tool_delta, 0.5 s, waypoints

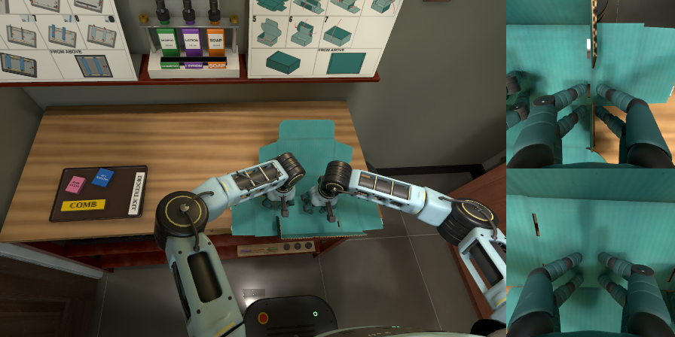R 261 841 315, 0 100 0, -99 1 -10, 20, tips 19 -19 130, 19 18 130, -19 18 130, -19 -19 130. L 125 817 319, 0 100 0, -100 0 -5, 11, tips 18 15 130, 19 -13 130, -19 -13 130, -19 14 130. Base. Camera 1637, 5 88 47, 100 -6 0

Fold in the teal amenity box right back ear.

R500499507499501500507t500498501i500504501m500503501r500497501 L500500506501500500489t500493501i500507501m500507501r500494501 B500500500
